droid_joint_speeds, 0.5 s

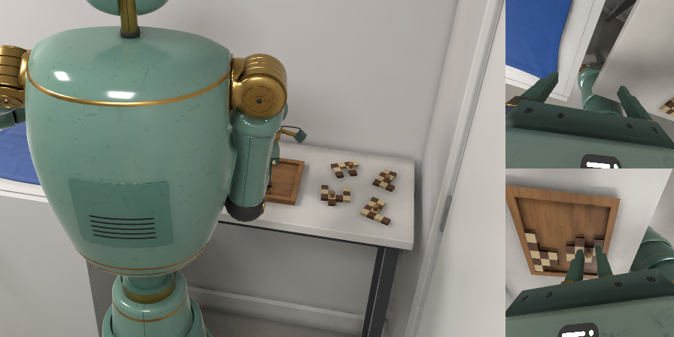R joints 4 -5 8 113 53 -146 129, 350 -265 58, 1 0 -100, -99 -16 -1, 22. L joints 40 40 -64 110 85 -110 96, 366 185 73, 0 0 -100, 0 -100 0, 110. Torso joints 416. Base. Camera -1075 -247 1119, 81 1 -59, 3 -100 3

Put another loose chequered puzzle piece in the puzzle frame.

[-0.03, 0.26, 0.51, -0.01, 0.34, -0.08, -0.24, 0.64, 0.00, 0.00, 0.00, 0.00, 0.00, 0.01, -0.01, 0.00, 0.001, 0.000, 0.000, 0.000]
